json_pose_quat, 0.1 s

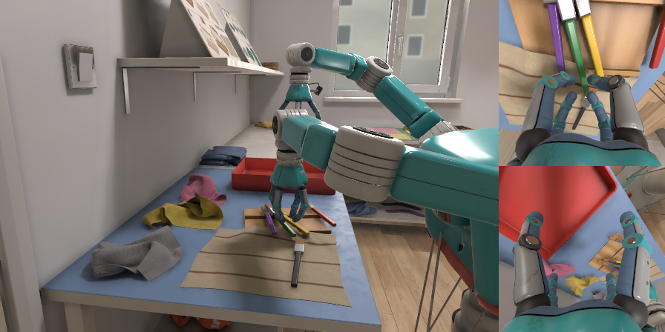R 505 -284 229, 0 0 -100, 0 100 0, 126, tips 0 -73 123, 72 0 123, 0 72 123, -72 0 123. L 508 55 59, 0 0 -100, -50 -87 0, 27, tips 0 20 123, 20 0 123, 0 -20 123, -20 0 123. Base. Camera 464 826 371, 17 -95 -24, -98 -18 0
{"right": {"position": [0.505, -0.284, 0.229], "rotation": [0.001, 0.000, -1.000, 0.000], "gripper": 0.126, "thumb": [0.000, -0.073, 0.123], "index": [0.072, 0.000, 0.123], "middle": [0.000, 0.072, 0.123], "ring": [-0.072, 0.000, 0.123]}, "left": {"position": [0.508, 0.055, 0.059], "rotation": [0.000, 0.966, -0.258, -0.001], "gripper": 0.027, "thumb": [0.000, 0.020, 0.123], "index": [0.020, 0.000, 0.123], "middle": [0.000, -0.020, 0.123], "ring": [-0.020, 0.000, 0.123]}, "base": [0.000, 0.000, 0.000]}

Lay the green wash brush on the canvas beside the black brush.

{"left": {"position": [0.512, 0.041, 0.048], "rotation": [0.000, 0.973, -0.231, -0.001], "index": [0.021, 0.000, 0.123], "ring": [-0.019, 0.000, 0.123]}}
